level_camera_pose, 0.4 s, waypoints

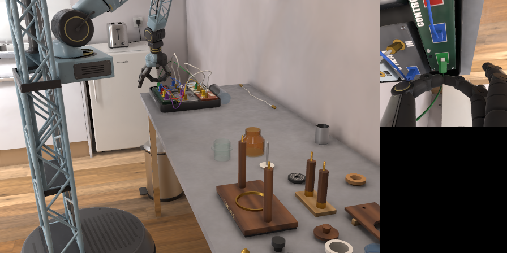R -192 520 2217, -2 96 30, -100 0 -6, 0, tips 0 -11 159, 30 97 175, 0 7 161, -30 98 175. Base. Camera 599, -1 33 94, 100 3 0
R452630804498596530400500494000t500500500i500500500m500500500r500500500 B500500500

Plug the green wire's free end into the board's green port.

Rt500504497m500492495
